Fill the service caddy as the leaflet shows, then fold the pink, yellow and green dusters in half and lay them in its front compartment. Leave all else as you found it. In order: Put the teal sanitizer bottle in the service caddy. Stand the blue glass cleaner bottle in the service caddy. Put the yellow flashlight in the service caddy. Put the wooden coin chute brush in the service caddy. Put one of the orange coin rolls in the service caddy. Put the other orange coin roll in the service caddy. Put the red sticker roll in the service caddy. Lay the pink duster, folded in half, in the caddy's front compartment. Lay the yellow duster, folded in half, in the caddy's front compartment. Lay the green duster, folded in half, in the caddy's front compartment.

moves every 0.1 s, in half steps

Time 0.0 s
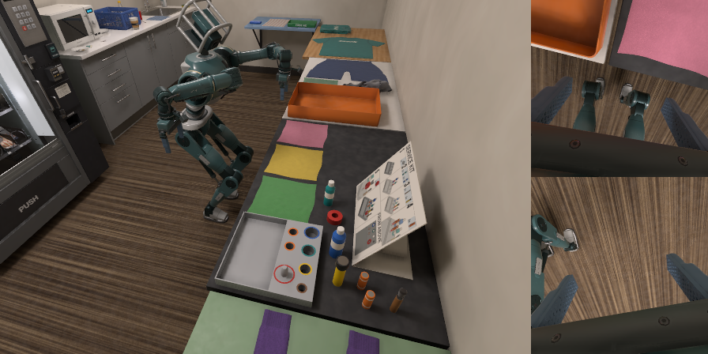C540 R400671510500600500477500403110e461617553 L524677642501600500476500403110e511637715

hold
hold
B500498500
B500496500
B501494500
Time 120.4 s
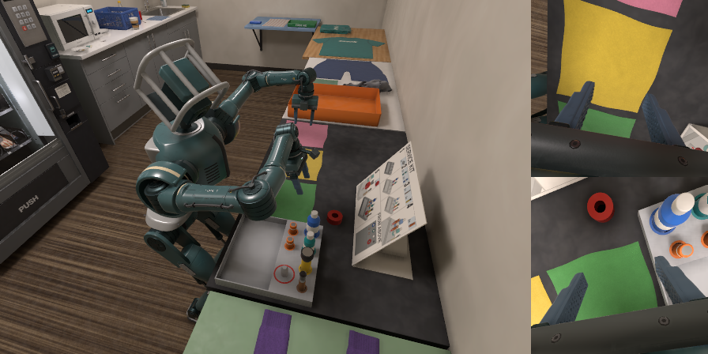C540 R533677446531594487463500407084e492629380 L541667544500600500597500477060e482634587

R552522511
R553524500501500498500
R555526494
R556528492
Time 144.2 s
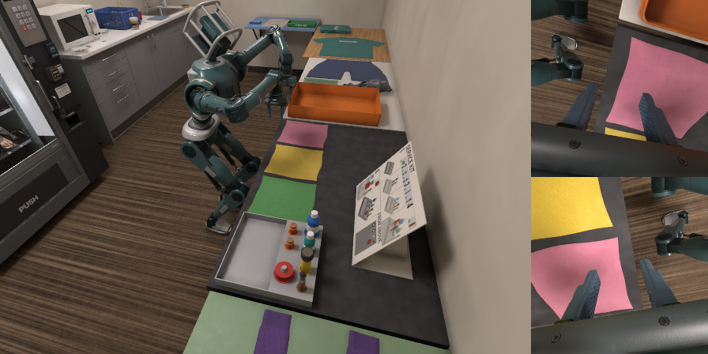C540 R510679581502599510403500524050e468634512 L524680635497599490597500476051e512612713

B498509500
B498506500
B499504500
hold
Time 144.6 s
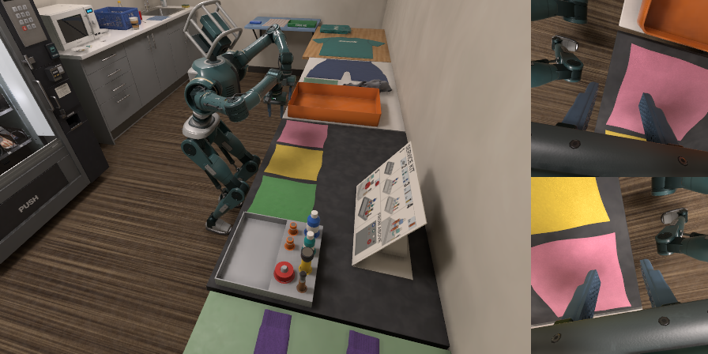C540 R510679584502599510403500524050e468634515 L524680637497599490597500476051e512612716

hold
hold
hold
hold
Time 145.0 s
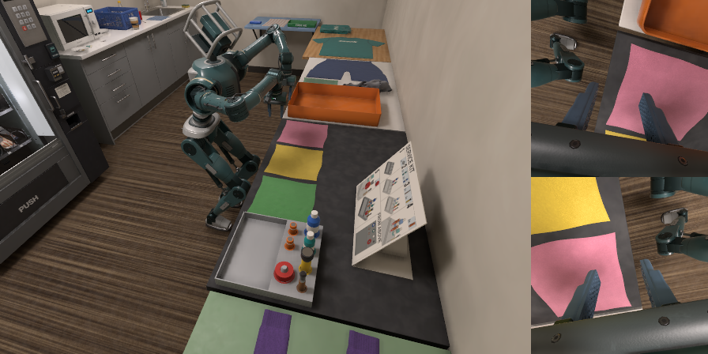C540 R510679584502599510403500524050e468634515 L524680637497599490597500476051e512612716

R508504499 L507504498
R517510498 L516510495
R525516496 L525516494
R532520497500502500500 L532520491500502500500
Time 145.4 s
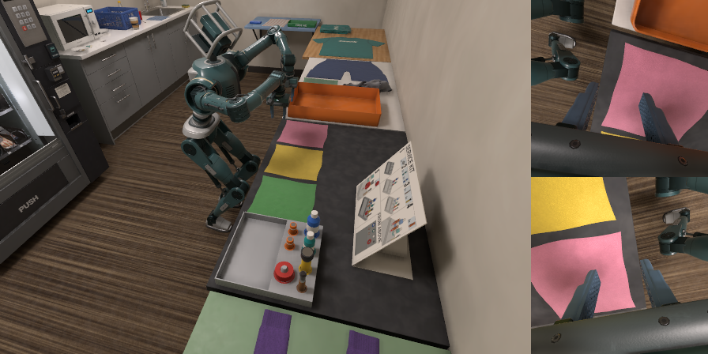C540 R514682583502600510403500524050e470635516 L528682636497599490597500476051e513613714

R541526496 L541524488
R548530493 L548528486500502500500
R550530493500502500500 L551530486
R550530493 L552532484500502500500
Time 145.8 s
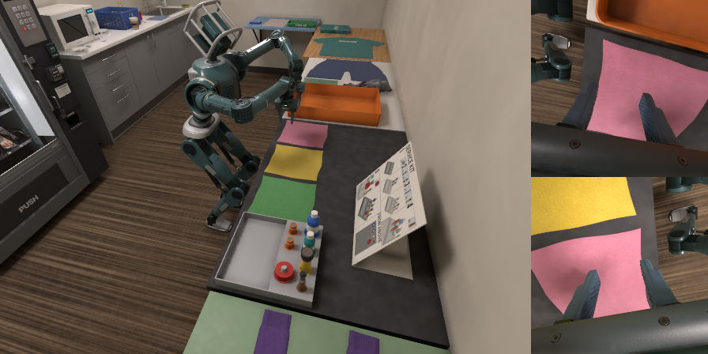C540 R523688582502600510403499526050e474638519 L537688633497599490597501474051e517618709

R549532494501502498500 L549530484
R550532493 L551530486500502497500e514516471
R550532493501502498500 L551530486500502497500
R548532493500504500500 L549532484
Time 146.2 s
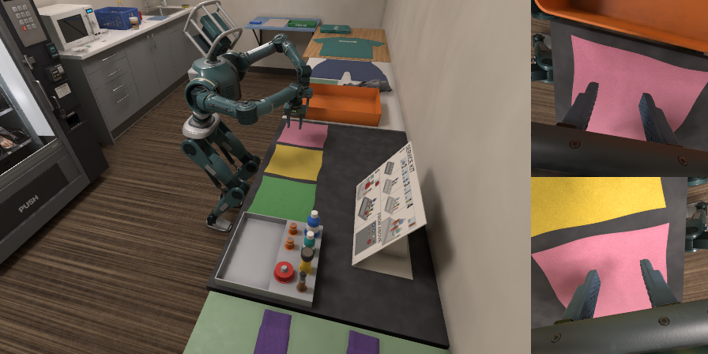C540 R535696580502599511404499527050e478642523 L549695629497599490596500473051e521622703

R544538495 L544540488500502500500
R536544495 L537546490
R522544497 L525544494
R514540498 L515538496
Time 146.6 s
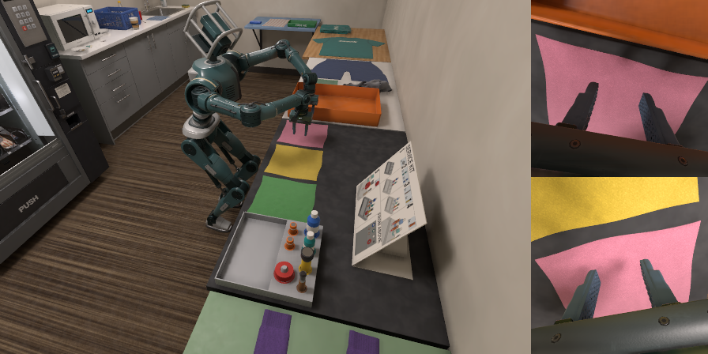C540 R542704579502599510404499528050e482647526 L556704627497599490596501472051e524629697

R508530499 L507530498
R504520498 L503522500
R501510498 L503510500
hold
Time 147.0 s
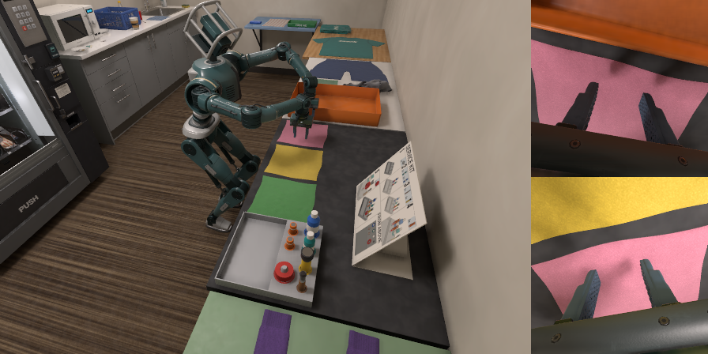C540 R543709579502599510404499528050e482649527 L557709627497599490596500472051e525632696

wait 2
R502508501 L500508500
R503516500 L500516500
R500522500 L500522500
R500522500 L500522500
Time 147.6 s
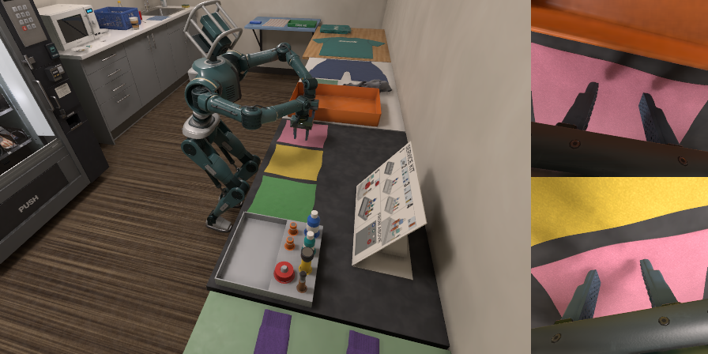C540 R543711579502599510404499528050e482651527 L557712627497599490596500472051e525633696

R500520500e498500499 L500520500
R500516500 L502516501e501500496
R499512502 L500514500e501500496
R500512500 L500510500
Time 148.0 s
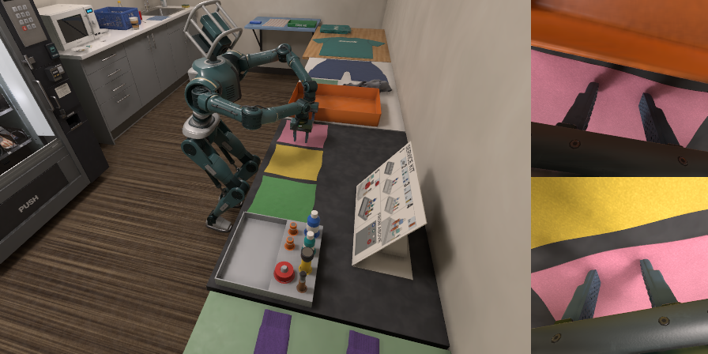C540 R543715579502599510404499528050e482651528 L557715627497599490596500472051e526634695

R500510500 L500510500
R500506500 L500506500
R500504500 L500508500
R500504500
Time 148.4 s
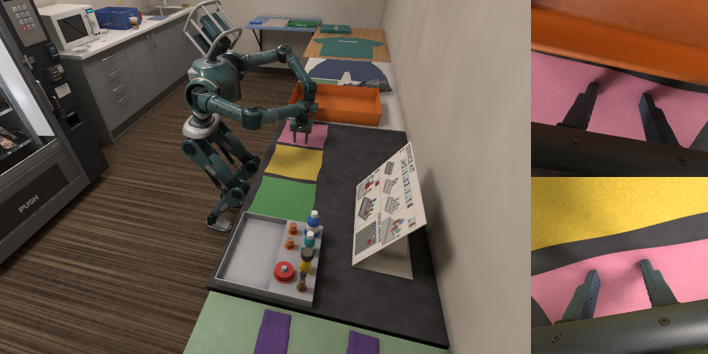C540 R543717579502599510404499528050e482652528 L557716627497599490596500472051e526635695

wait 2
L500506500
R503502500500500500494 L500504500500500500493
hold
R500502500
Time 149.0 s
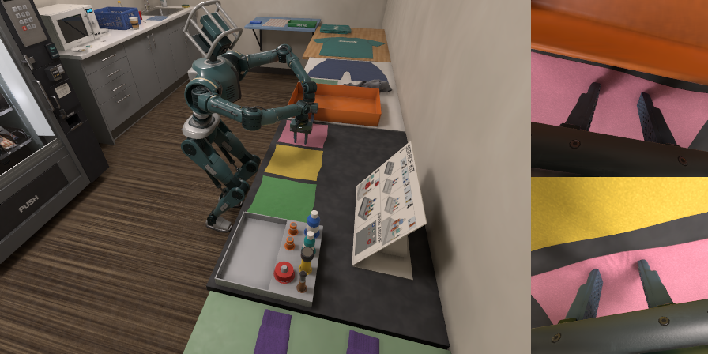C540 R543717579503599510404500528044e482652528 L557716627498599490596499472044e526635695

hold
hold
R500502500500500500495 L499504502500500503495
hold
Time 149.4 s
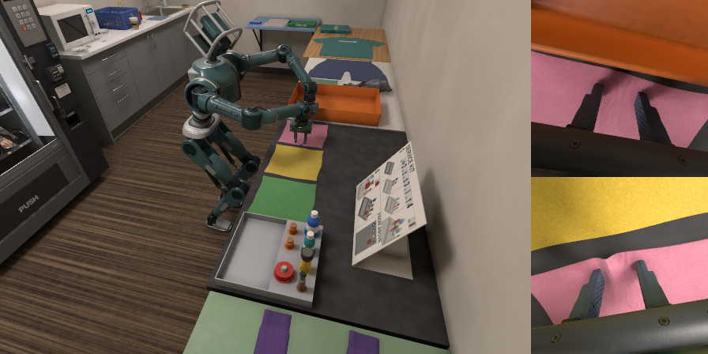C540 R543717579503599510404500528040e482652528 L557716627497599490596500472039e526635695

hold
hold
R500502500500500500494 L499504502500500500494
hold
hold
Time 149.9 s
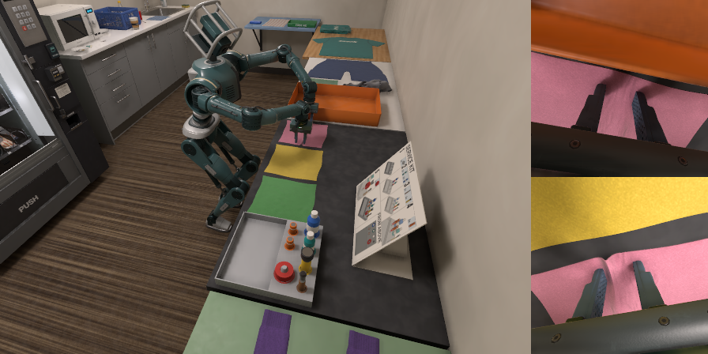C540 R543717579503599510404500528034e482652528 L557716627498599489596499472034e526635695

hold
R502502501500500500494 L499504502502500501494
hold
R501502498
hold
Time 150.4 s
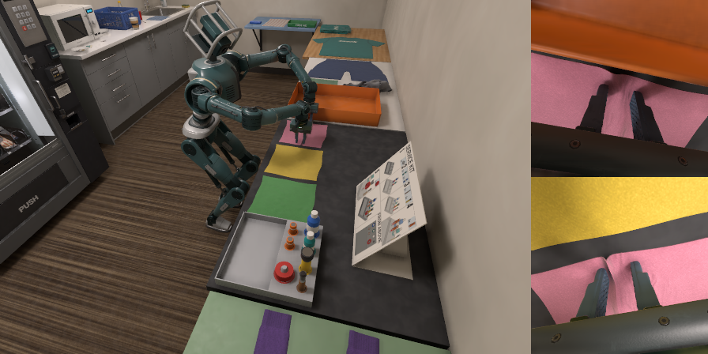C540 R543717579503599510404500528028e482652528 L557716627498599490596500472028e526635695

R500502500500500500495 L497504500500500500494
hold
hold
hold
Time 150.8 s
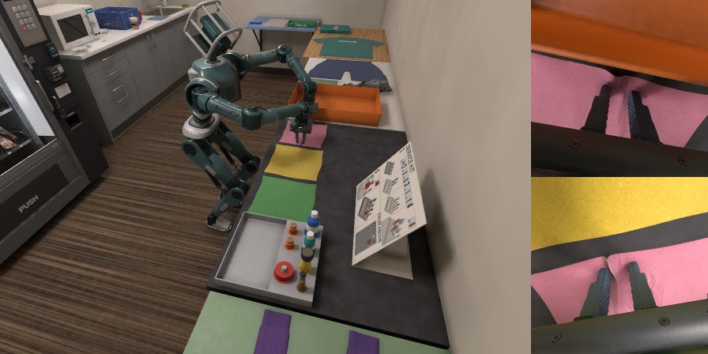C540 R543717579503599510404500528023e482652528 L557716627498599490596499472022e526635695

R500502500500500500493 L500504500500500503495
hold
hold
hold
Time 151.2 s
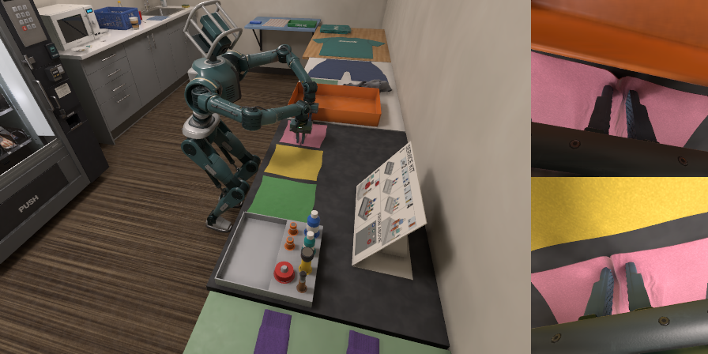C540 R543717579503599510404500528017e482652528 L557716627497599490596500472018e526635695

R501502498500500500495 L499504502500500500494
hold
R500502500
R500502500500500500495 L499504502502502501495
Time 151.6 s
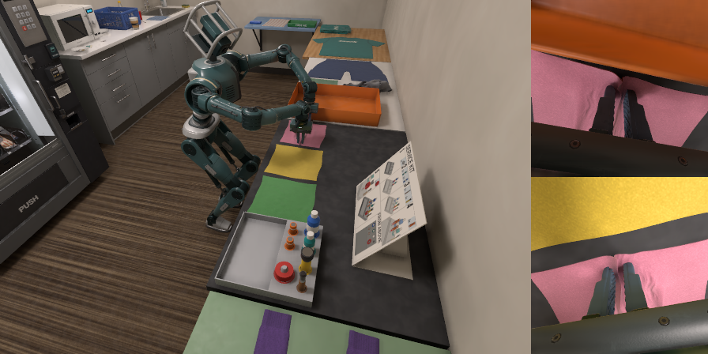C540 R543717579503599510404500528008e482652528 L557716627497599490596500472008e526635695

hold
R500502500500500500503 L500504500500500500503
hold
hold
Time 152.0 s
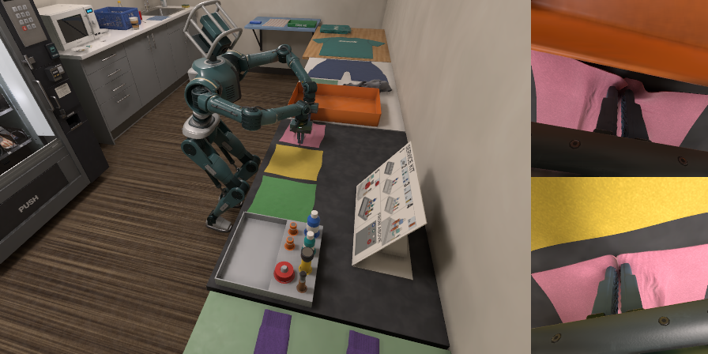C540 R543717579503599510404500528006e482652527 L557716627497599490596500472007e526635695

R500502500500500500495 L500504500500500500495
hold
hold
hold
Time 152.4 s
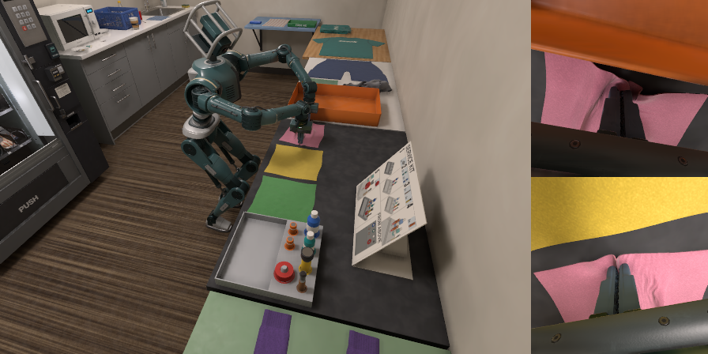C540 R543717579503599510404500528002e482652527 L557716627497599490596500472002e526635695

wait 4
R500496500 L499498502
R500490500 L499492502
R500482500 L500484500
R500476500 L500476500
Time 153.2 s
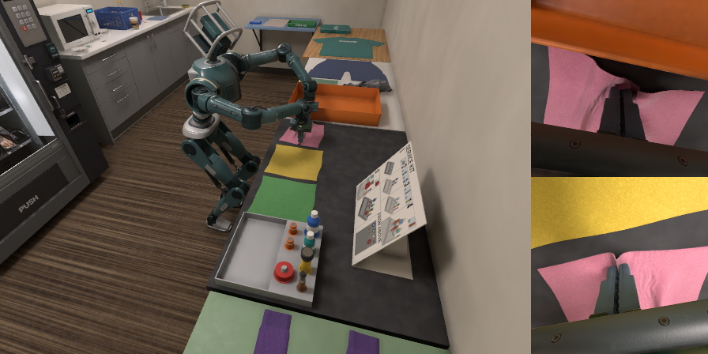C540 R543714579503599510404500528002e482651527 L557714627497599490596500472002e525634695

R500470500 L500470500
R500466500 L502466501
R501460498 L502460501
R500456500 L500454500
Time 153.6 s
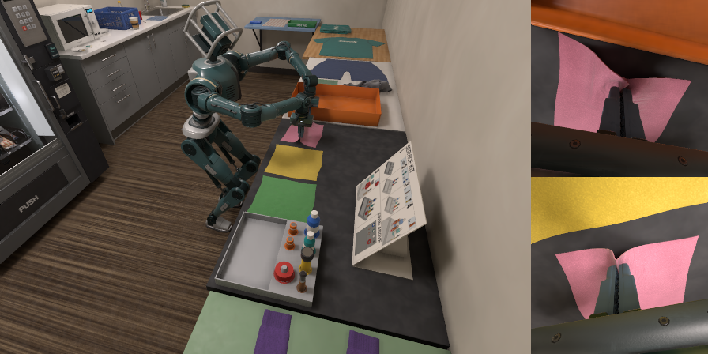C540 R543706579503599510404500528002e482647527 L557706627497599490596500472002e525631697

R498452499 L497452500
R496452499 L496452502
R497454500 L496452502
R494454501 L496454502
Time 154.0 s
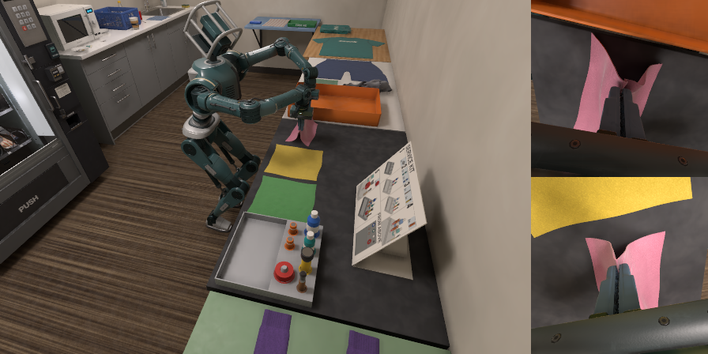C540 R542696579503599510404500528002e481643527 L556695627497599490596500472002e523626698

R493454500 L493454502e490472503
R492456501 L490456503
R485458504 L484458505
R479460504 L474462508
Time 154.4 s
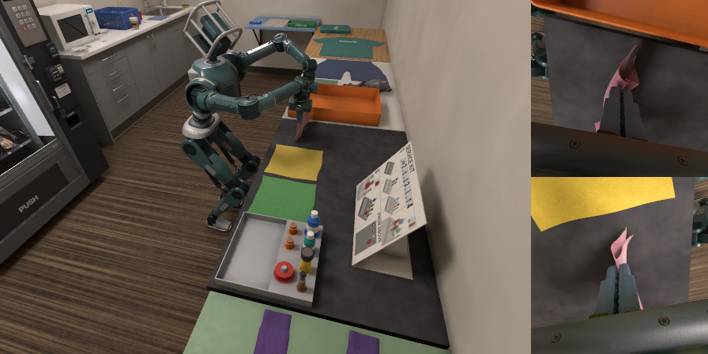C540 R540686580503599510404500528002e480638526 L553685628497599490596500472002e521620700

R468470506 L464474508
R458478509499498502500 L458482509
R456486509 L457488510502498501500
R457490510 L454492511
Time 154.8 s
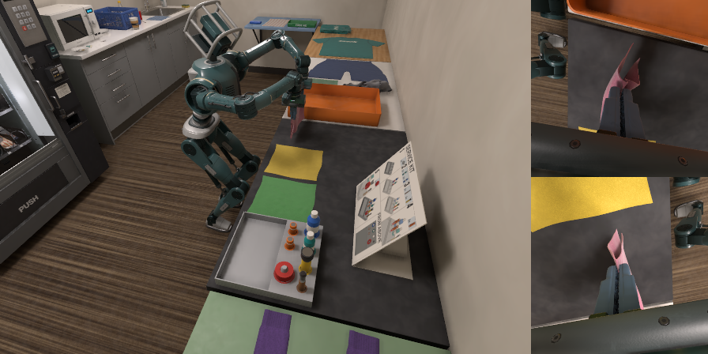C540 R531681582503599510404500527002e477636523 L544682630497599490596500473002e518617705

R456492509 L454492511
R454492511 L454492511
R454492511500498500500 L454490511e484482521
R454492511 L454490511
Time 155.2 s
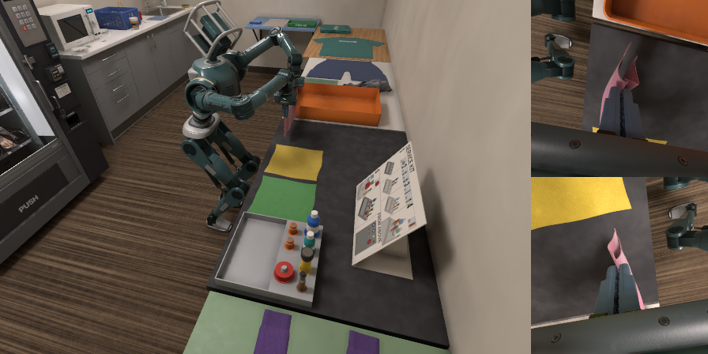C540 R521680584503599510404501527002e474635520 L534679633497599490596500473002e515614709

R454490508 L454492511500498500500
R453490510 L454492511
R454492511500498503500 L454490511
R457492510 L454492511
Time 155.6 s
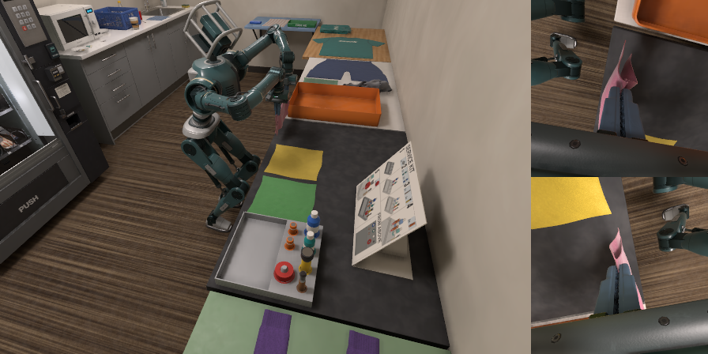C540 R512678586503599510403500526002e471634517 L525678635498599490597500474002e512612714

R461492508 L460494510
R464494508 L464494508
R471496506 L470494507500498500500
R476496505e492488497 L476494505
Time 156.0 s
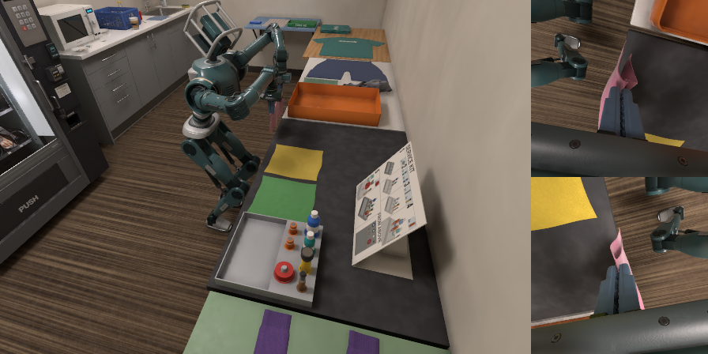C540 R504676588502599510403500526002e469633516 L517676637498599490597499475002e510610717

R482496504 L484496505
R488498503 L489498504
hold
hold
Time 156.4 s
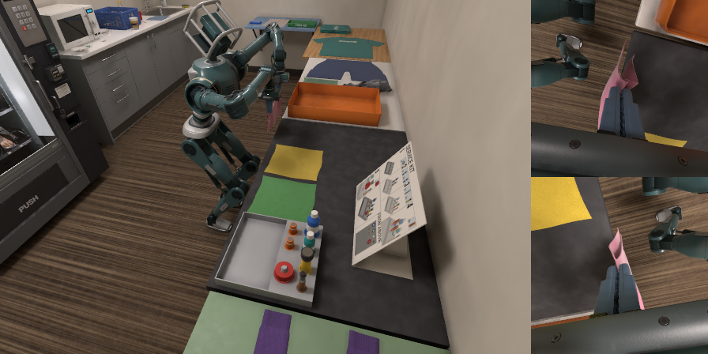C540 R502676589502599510403500526002e468631516 L515676638498599490597500475002e509610718

L500500500
hold
hold
hold
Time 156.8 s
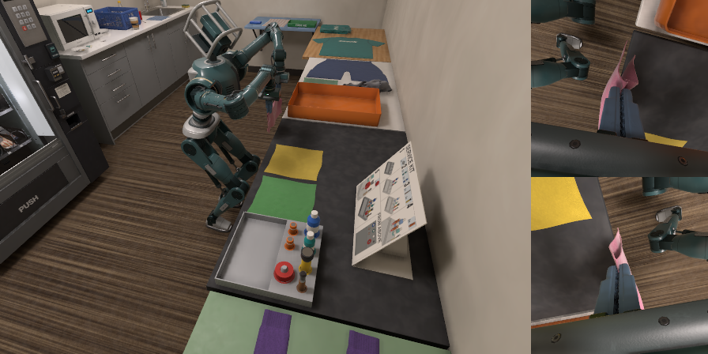C540 R502676589502599510403500526002e468631516 L514676638498599490597500475002e509610718

hold
R501500498
hold
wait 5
B500498500
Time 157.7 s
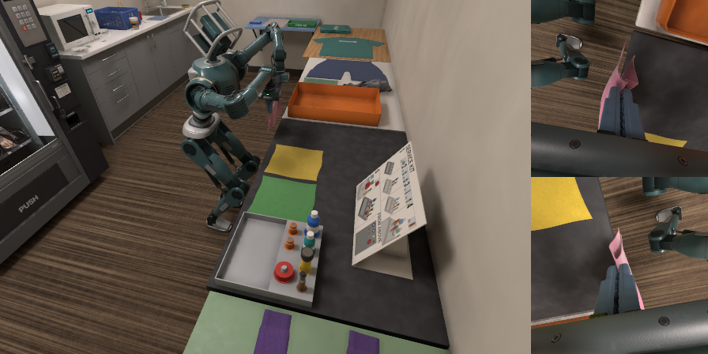C540 R502676589502599510403499526002e468631516 L514676638498599490597500475002e509610718

B500496500
B500495500
B500494500
B500492500
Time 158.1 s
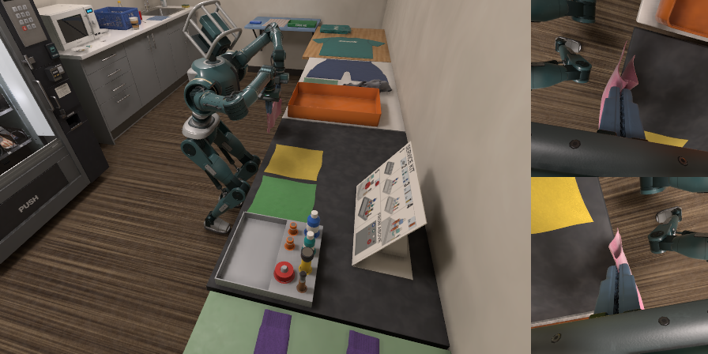C540 R502676587502599510403499526002e467631514 L514676636498599490597500475002e509610716

B500490500
B500488500
B500486500
B500485500
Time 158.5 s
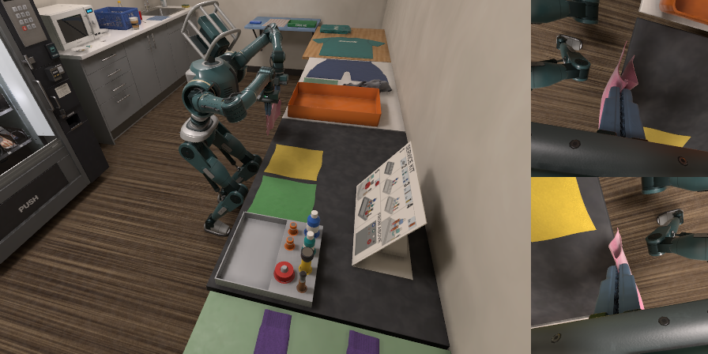C540 R500676583502599510403499526002e466631509 L513676631498599490597500475002e508610711

B500483500
B500482500
B500480500
B501479500
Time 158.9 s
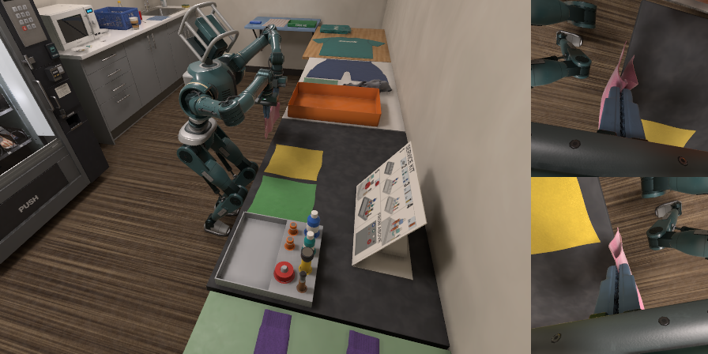C540 R499676575502599510403499526002e464631501 L511676624498599490597500475002e506610703

B501477499
B500476499
R498500499 B500475500
B500474500
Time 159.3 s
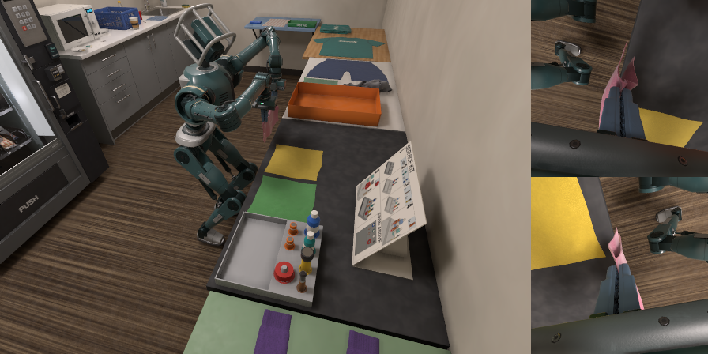C540 R496676564502599510403500526002e462631491 L508676612498599490597500475002e503610693

B500472500
B500470500
B500469500
B500469500
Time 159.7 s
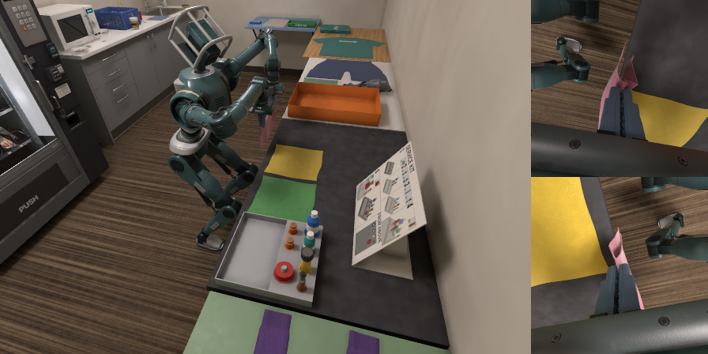C540 R492676551502599510403500526002e458631478 L505676600498599490597500475002e500610680

B500468500
B501467500
B501465500
B500464499
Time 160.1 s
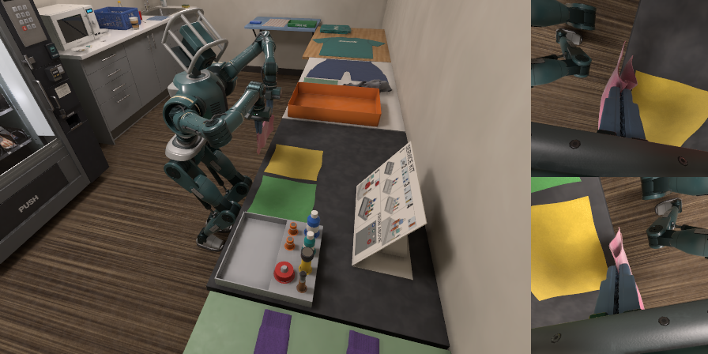C540 R489676537502599510403499526002e455631464 L502676586498599490597500475002e497610666

B500464499
B500463500
B500462500
B500462500
